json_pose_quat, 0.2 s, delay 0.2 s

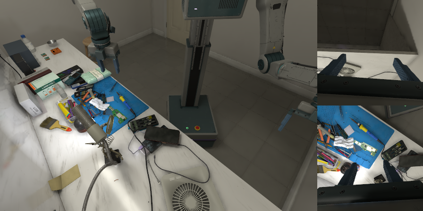R 405 -490 301, 0 -1 -100, 17 99 -1, 60. L 680 256 182, 38 -28 -88, 69 72 7, 110. Camera 1000 -241 715, -67 -4 -74, -2 100 -4
{"right": {"position": [0.405, -0.490, 0.301], "rotation": [0.002, -0.086, -0.996, 0.007], "gripper": 0.060}, "left": {"position": [0.680, 0.256, 0.182], "rotation": [0.236, 0.372, 0.896, -0.058], "gripper": 0.110}}

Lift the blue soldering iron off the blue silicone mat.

{"right": {"position": [0.394, -0.490, 0.268], "rotation": [0.002, -0.260, -0.965, 0.025]}, "left": {"position": [0.684, 0.231, 0.172], "rotation": [0.248, 0.526, 0.811, -0.062]}}
